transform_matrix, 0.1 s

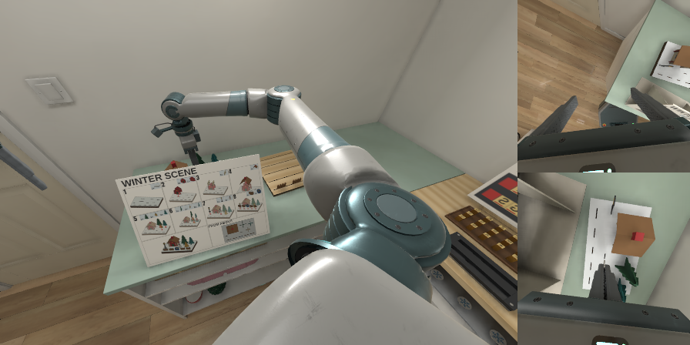R 675 -282 125, -1 0 -100, 94 -35 0, 2. L 684 161 308, -1 0 -100, 9 -100 -1, 128. Base. Head -47 44. Camera 113 -60 623, 49 -53 -70, -73 -68 0
right matrix: 0.351 0.936 -0.006 0.675 0.936 -0.351 -0.005 -0.282 -0.007 -0.004 -1.000 0.125; gripper: 0.002
left matrix: 0.996 0.088 -0.005 0.684 0.088 -0.996 0.005 0.161 -0.005 -0.005 -1.000 0.308; gripper: 0.128
base: 0.000 0.000 0.000
head: -0.822 0.769

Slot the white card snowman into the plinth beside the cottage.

right matrix: 0.344 0.939 -0.001 0.679 0.939 -0.344 0.003 -0.275 0.003 -0.002 -1.000 0.087; gripper: 0.000
left matrix: 0.996 0.088 -0.005 0.684 0.088 -0.996 0.005 0.161 -0.004 -0.006 -1.000 0.308
head: -0.819 0.769
